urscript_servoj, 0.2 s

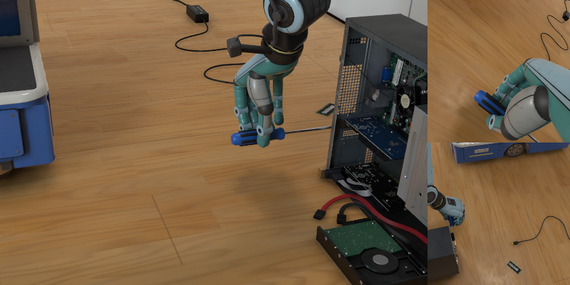R joints -68 101 -7 64 39 39 -152, 438 613 96, 20 5 -98, -98 -7 -21, 19, tips 18 38 148, 26 75 149, 4 74 149, -15 71 145, -33 71 130. Camera 1283 236 573, -83 29 -47, 32 95 3
servoj([-1.1788, 1.7687, -0.1222, 1.1124, 0.6741, 0.6799, -2.6469])
rq_move(213)
set_thumb([0.018, 0.038, 0.148])
set_index([0.026, 0.075, 0.149])
set_middle([0.004, 0.074, 0.149])
set_ring([-0.015, 0.071, 0.145])
set_little([-0.033, 0.071, 0.130])

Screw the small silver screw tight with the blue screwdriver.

servoj([-1.1263, 1.8369, -0.1429, 1.0010, 0.7228, 0.8743, -2.7006])
rq_move(247)
set_thumb([0.017, 0.051, 0.144])
set_index([0.025, 0.068, 0.147])
set_middle([0.005, 0.068, 0.148])
set_ring([-0.015, 0.069, 0.144])
